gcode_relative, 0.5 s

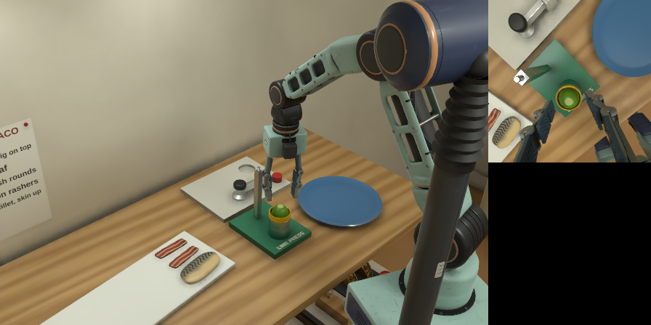R 474 155 150, 0 0 -100, -10 -100 0, 58. Base. Camera -643 655 1025, 79 -28 -54, -33 -94 1

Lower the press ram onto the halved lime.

G91 G1 X87.3 Y-44.9 Z30.0 A0.0 B0.2 C-23.8 S38.5
